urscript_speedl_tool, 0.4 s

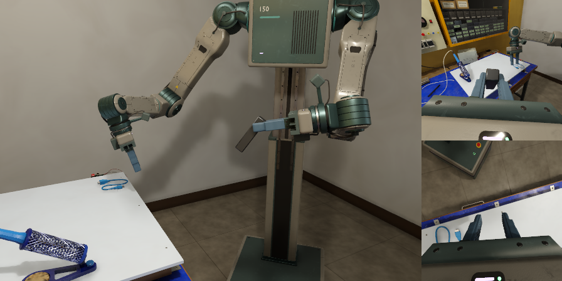R -248 404 1029, 30 95 -3, 27 -12 -96, 40. L 113 204 772, -96 19 23, 26 14 96, 22. Camera 524, 0 29 96, 100 1 0

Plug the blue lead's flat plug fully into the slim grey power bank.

speedl(in_tool([-0.126, -0.192, 0.036, 0.23, -0.45, -0.23]), a=5) # right
rq_move(162) # right
speedl(in_tool([0.000, 0.000, 0.000, 0.00, 0.00, 0.00]), a=5) # left
rq_move(255) # left
